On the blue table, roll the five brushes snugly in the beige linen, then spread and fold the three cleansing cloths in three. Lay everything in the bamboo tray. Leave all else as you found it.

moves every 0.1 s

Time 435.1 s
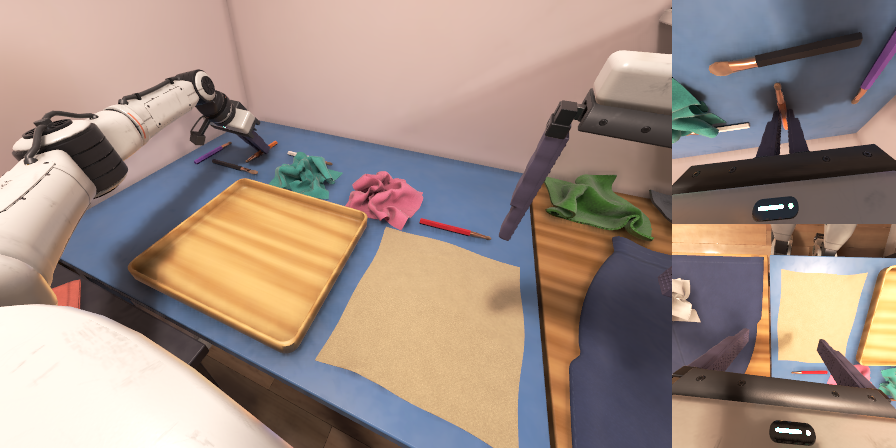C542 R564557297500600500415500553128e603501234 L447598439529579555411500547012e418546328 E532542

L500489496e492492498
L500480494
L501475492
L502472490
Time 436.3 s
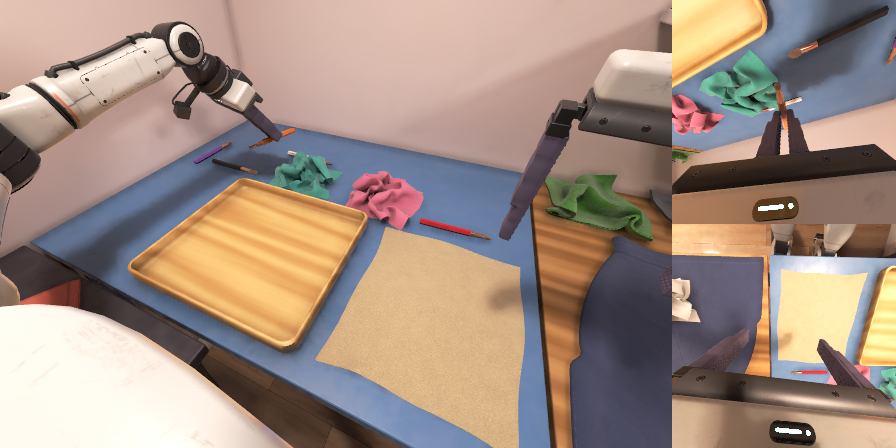C542 R564556297500600500415500553128e603501234 L465576412542579545428499569012e401539318 E532542

L534499460499516500500
L534500460499516500500
L534498461500517499500
L534498460499517499500
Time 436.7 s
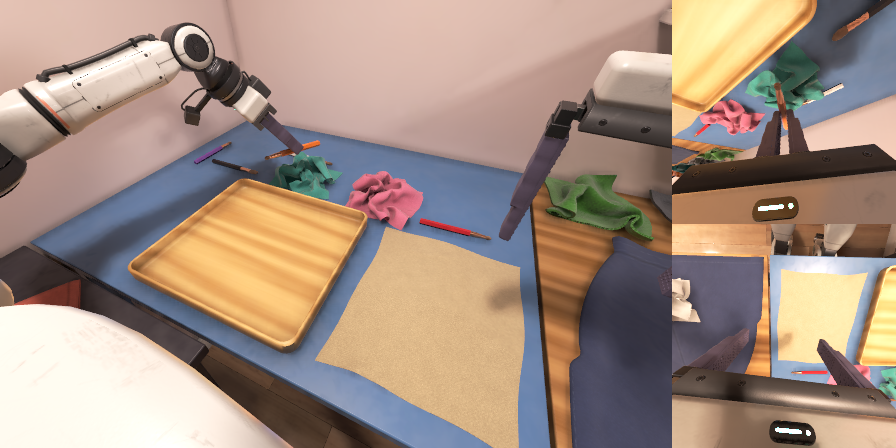C542 R564557297500600500415500553128e603501234 L480576394552579533447499585012e398539316 E532542

L533498460499516500500
L533498460500516500500
Re500500500 L532498460500516500500e503497502
L532499460499516500500
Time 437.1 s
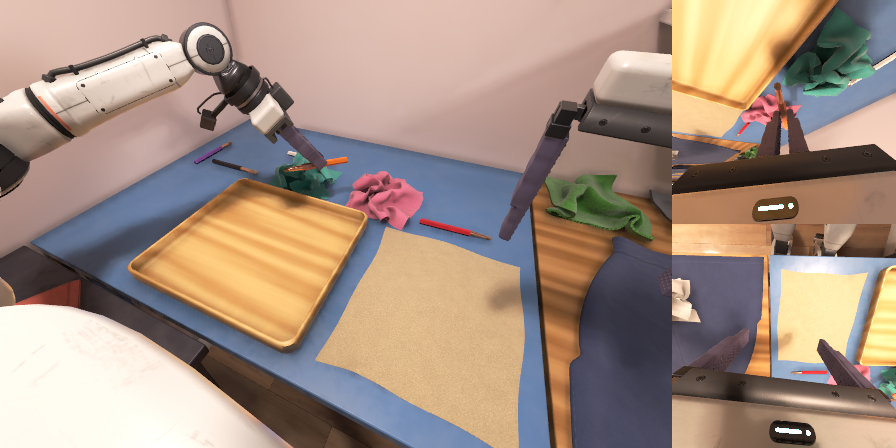C542 R564557297500600500415500553128e603501234 L495575376558579520469499595012e399539316 E532542

L533498460499516499500
L532498460499516499500
L531499461500516500500
L531501461500515500500
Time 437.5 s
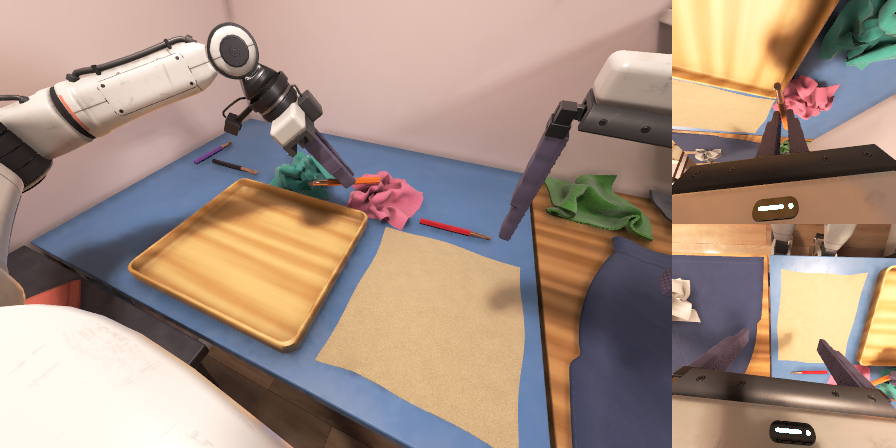C542 R564557297500600500415500553128e603501234 L509575359561579505492499600012e403539319 E532542

L531503462499514500500
Re500500500 L530506464499513500500e516499510
L530508466500511500500
L529509467500511500500
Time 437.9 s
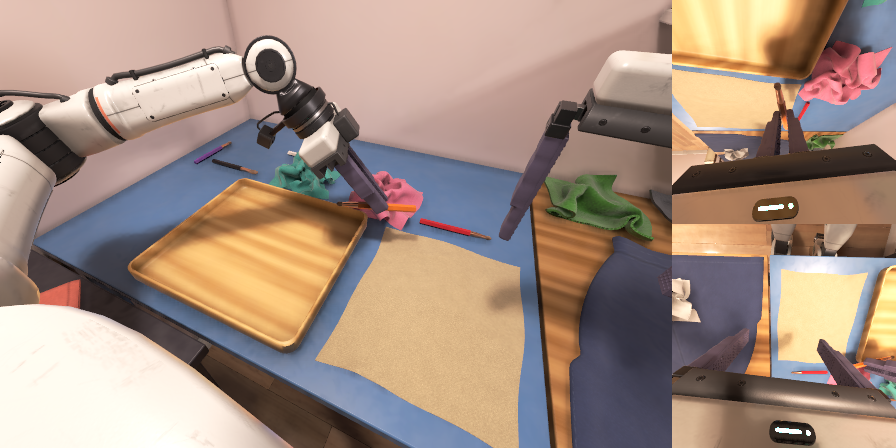C542 R564557297500600500415500553128e603501234 L523577343561579493511500599012e411539324 E532542

L529511467500511499500
L529511467500511499500
L528510467500510500500
L528511467500510500500e525503509
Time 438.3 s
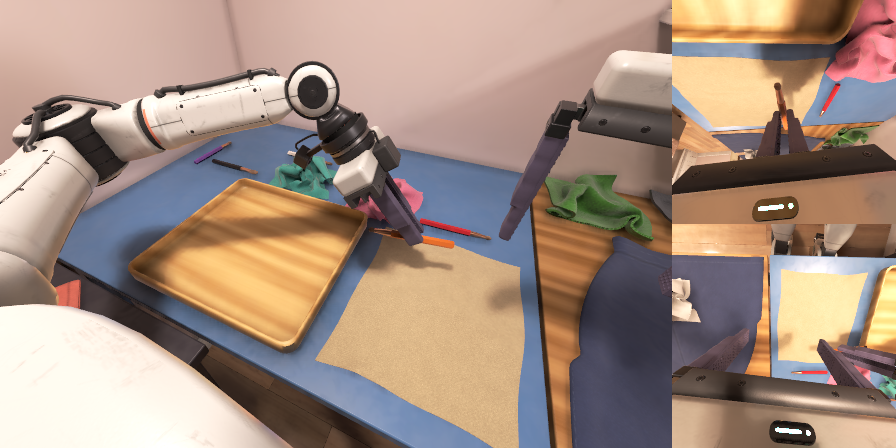C542 R564557297500600500415500553128e603501234 L536582328559579483527500596012e421542329 E532542

L528511468500510500500e526503508
Re501503501 L525511471500509500500e527503507
L522512475499508500500e522505505
L515513483499506500500e515507503
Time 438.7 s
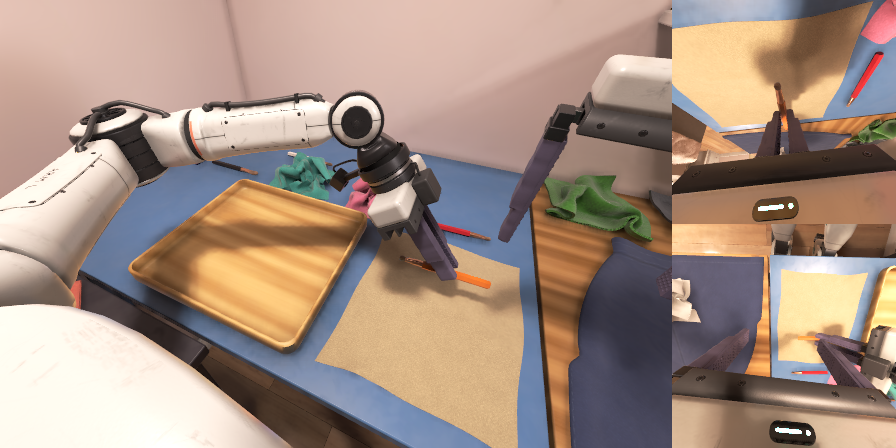C542 R564557297500600500415500553128e603502234 L546588316556579475540501592012e433544332 E532542

L509513491500503499500e507506501
L504515496
L501514498
L499514499
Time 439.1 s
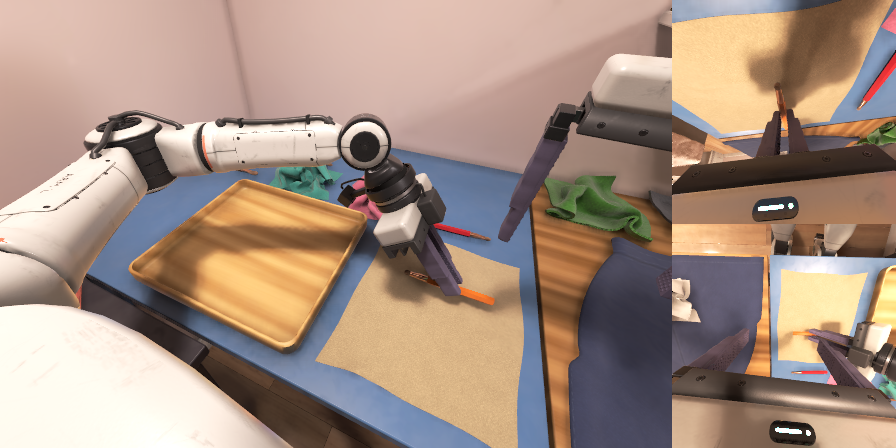C542 R564557297500600500415500553128e603502234 L548595314556579474542500591012e435547332 E532542

L500513500
L500510501
L500507501
hold
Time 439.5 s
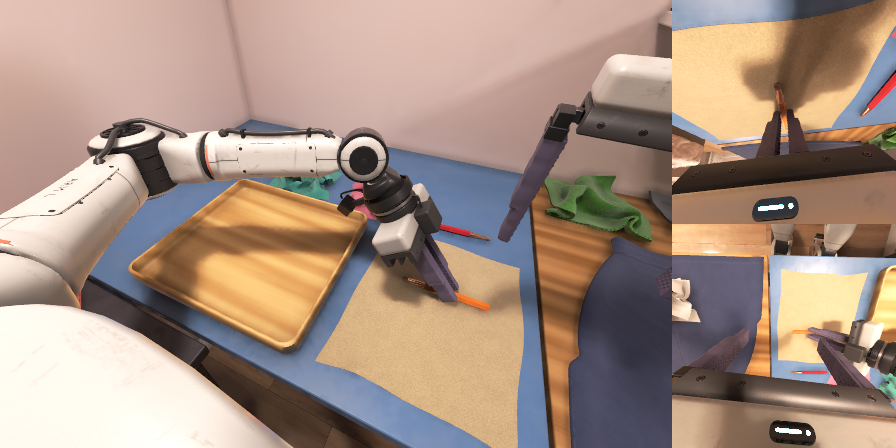C542 R564557297500600500415500553128e603502234 L548599314556579474541500591012e435549332 E532542

hold
hold
L500500500500501500520
hold
hold
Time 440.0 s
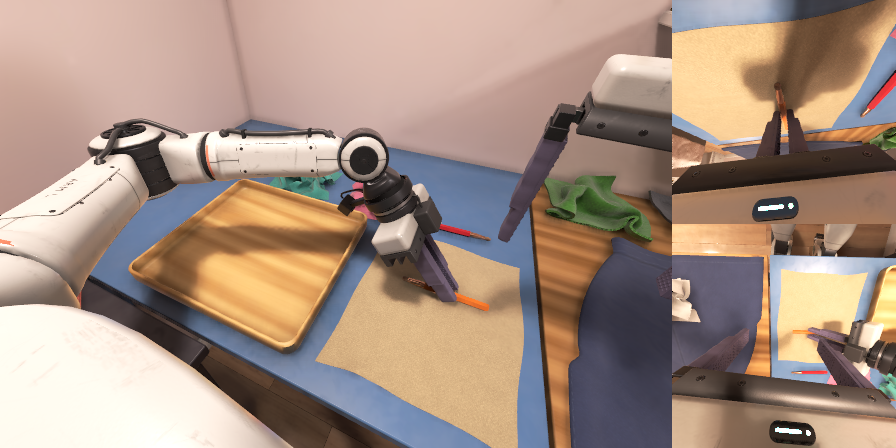C542 R564557297500600500415500553128e603502234 L548599314556579474542500591018e435549332 E532542

hold
hold
hold
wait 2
L499495500
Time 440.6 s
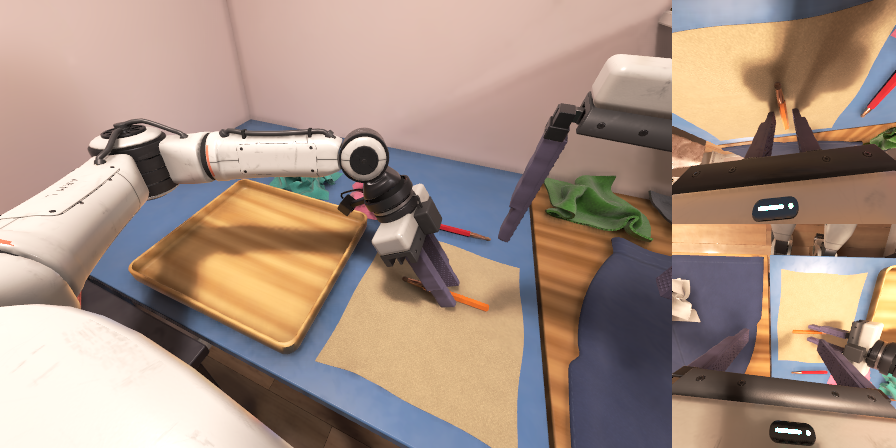C542 R564557297500600500415500553128e603502234 L548599314556579474542500591032e435549332 E532542

L498488500
L497481501
L497476502
L496472502
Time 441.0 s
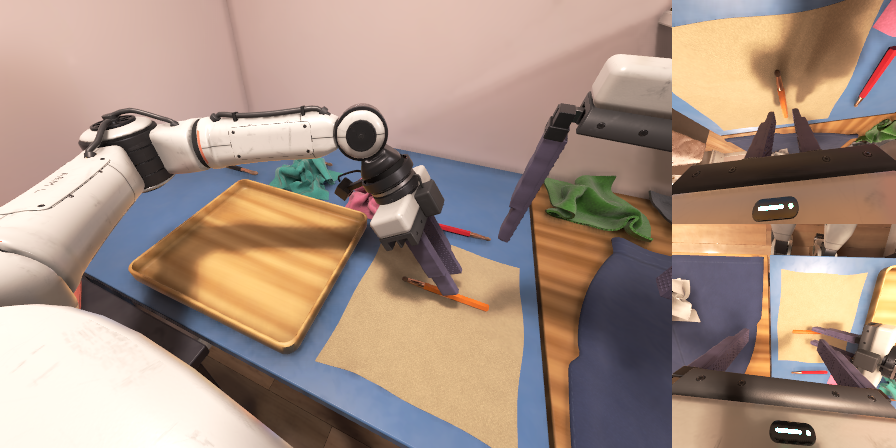C542 R564557297500600500415500553128e603502234 L546589315556579474542500591032e434546332 E532542

L495470504500499500500
L490473506500497500500e491485499
L485478511500495500500
L477485517500492501500
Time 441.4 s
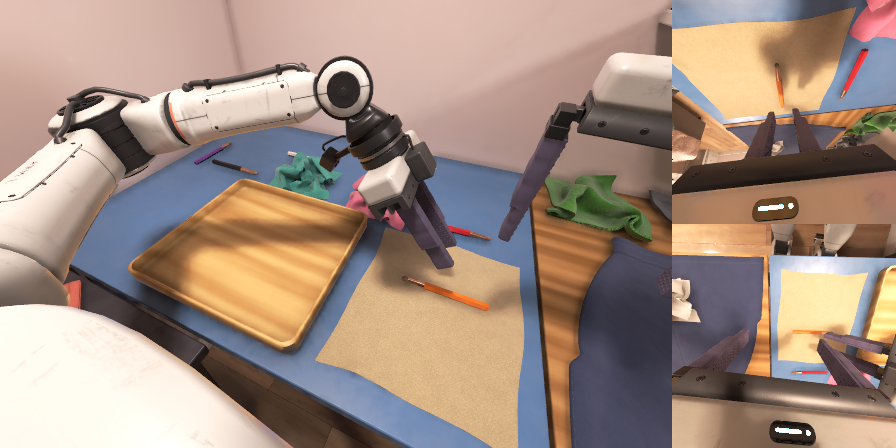C542 R564557297500600500415500553128e603502234 L541578319558579478536500593032e430540331 E532542

L470491522500488501500
L464495526500486500500
L462497528500486500500
L461499529500485501500
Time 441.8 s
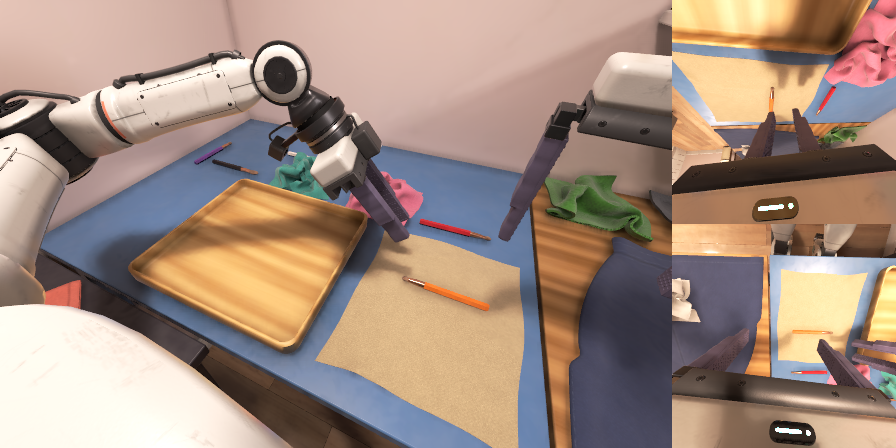C542 R564557297500600500415500553128e603502234 L525576330561579491516500599032e414539326 E532542

L461499529499485501500
L461498529499485500500
L461498529500485500500
L461498529500485501500
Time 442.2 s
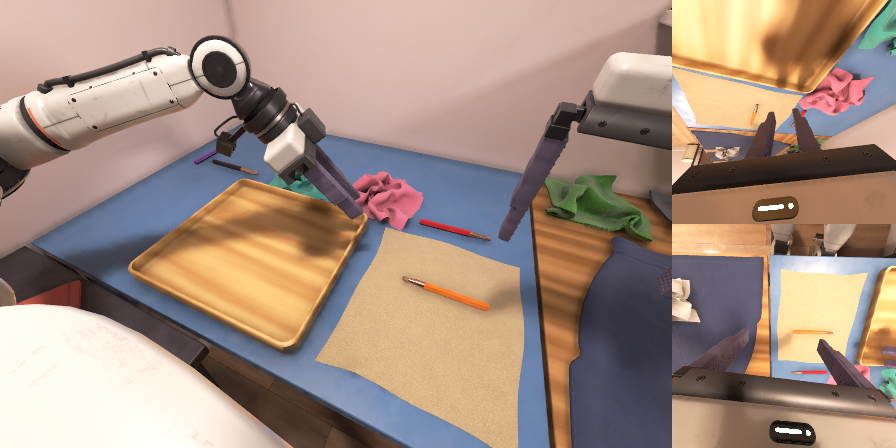C542 R564557297500600500415500553128e603502234 L507575343561579505492500600032e399539316 E532542

L461498529500485501500
L460498529500485501500
L460498529500484501500
L460498529500484501500
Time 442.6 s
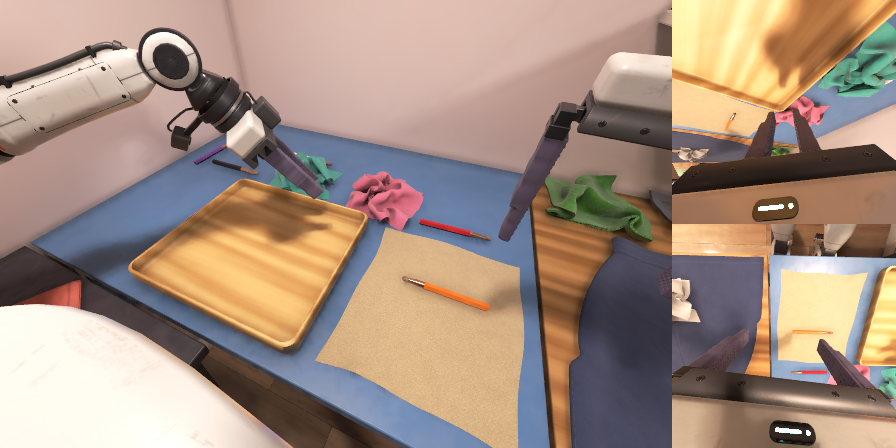C542 R564557297500600500415500553128e603502234 L489574356558579519468501595032e389539307 E532542

L460498529500485500500
L459498529500485500500
L459498528500485501500
L459498528500484501500
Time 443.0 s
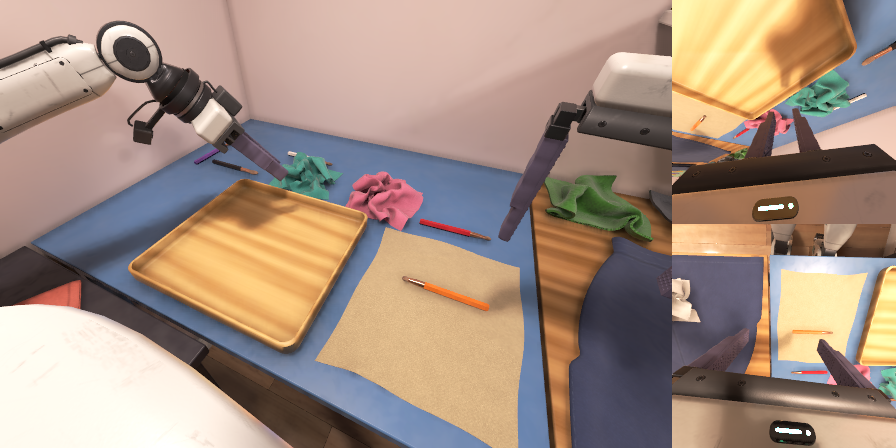C542 R564557297500600500415500553128e603502234 L471573369552580531447501585032e383538299 E532542

L460498529500484501500e492502490
L460499529501485501500e494502492
L460499528500485501500e495501493
L461500528500486501500e496500496
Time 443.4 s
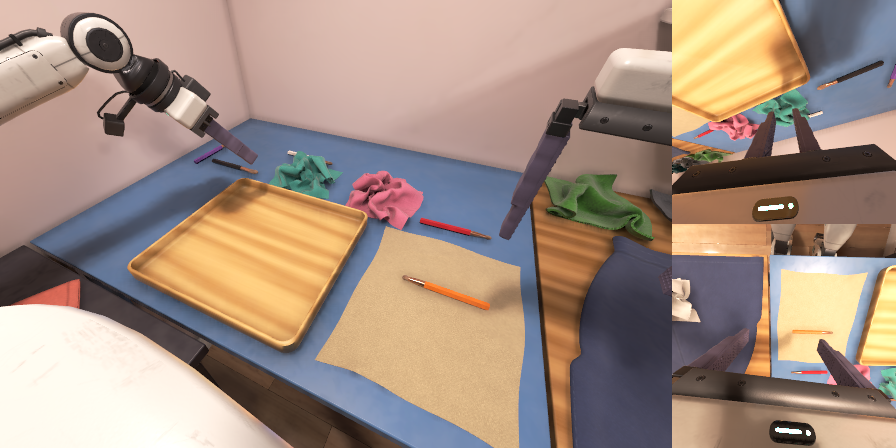C542 R564556297500600500415500553128e603502234 L453572381543580542429500571032e381538295 E532542

L463502528500486501500e498501498
L466506528501488501500e499501500
L469508527501490501500e501501502
L470510526500490501500
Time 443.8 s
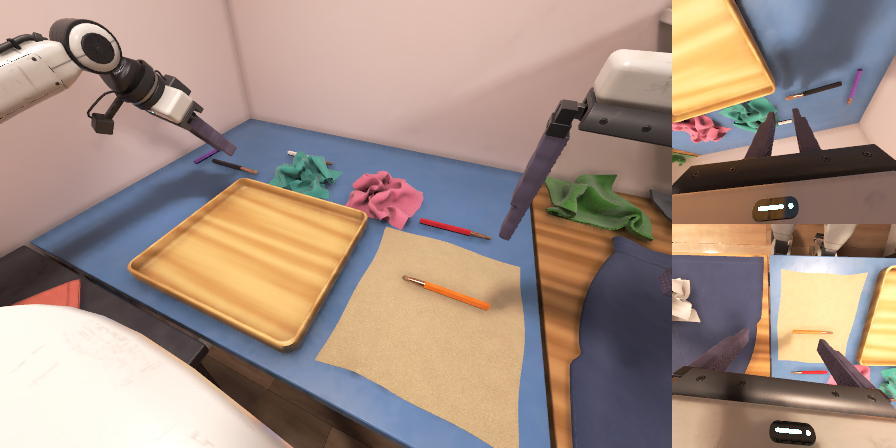C542 R564556297500600500415500553128e603502234 L438575393534580549418500557032e381538295 E532542

L471511526500491502500
L472511527501491502500
L472511527501491501500
L471512526501491501500
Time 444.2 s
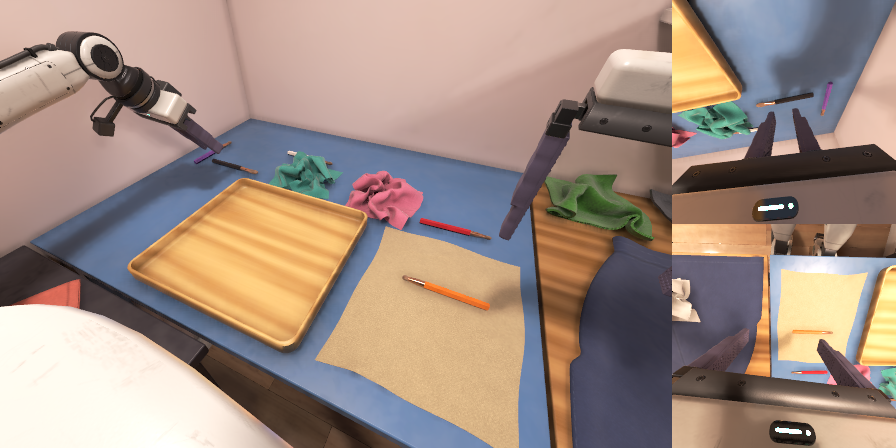C542 R564556297500600500415500553128e603502234 L425580405526581553411498546032e383538299 E532542

L472511526501491502500
L472511526500491502500
L472511526501491501500
L474510524501491501500
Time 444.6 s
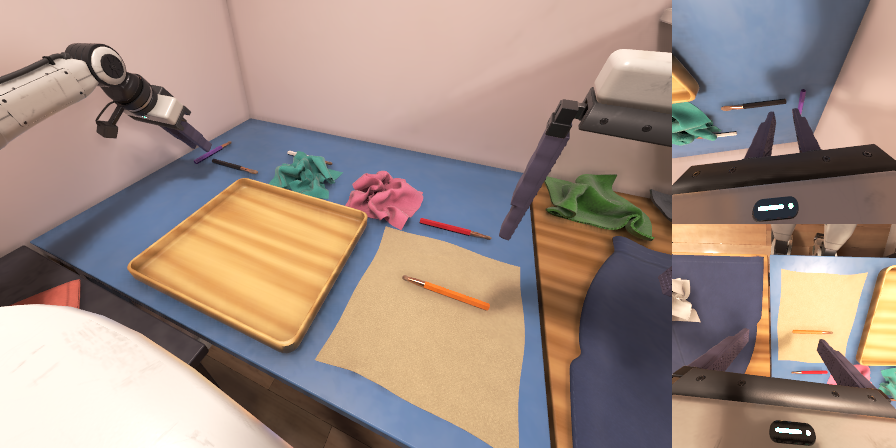C542 R564556297500600500415500553128e603502234 L413585417517581556406496533032e387539304 E532542

L476509522500492501500
L482506517501494501500
L487504511501496501500
L493502506
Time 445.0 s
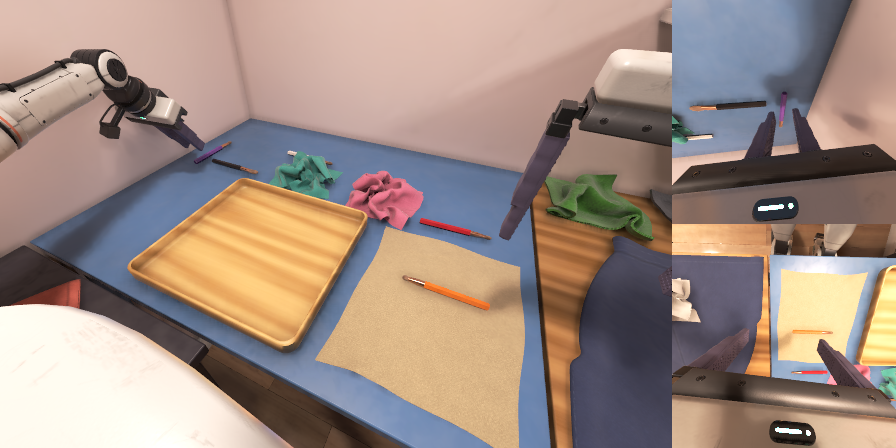C542 R564556297500600500415500553128e603502234 L405588423512581558404495526032e391540309 E532542

hold
hold
hold
L500502500
